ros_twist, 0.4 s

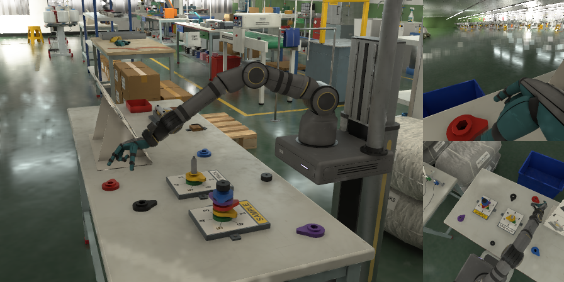R 753 -65 56, 54 49 -68, 67 -74 0, 54, tips 12 -7 104, 12 83 105, 5 36 63. Base. Camera 942 1252 585, -34 -88 -32, -93 36 0

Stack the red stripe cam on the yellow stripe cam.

twist: {linear: {x: 0.054, y: 0.050, z: -0.042}, angular: {x: -0.01, y: -0.02, z: -0.02}}
gripper: {position: 0.047}
thumb: {thumb_x: 0.000, thumb_y: 0.004, thumb_z: -0.001}
index: {index_x: 0.000, index_y: -0.005, index_z: -0.001}
middle: {middle_x: 0.000, middle_y: 0.000, middle_z: 0.000}
cmd_vel: {linear: {x: 0.000, y: 0.000}, angular: {z: 0.000}}
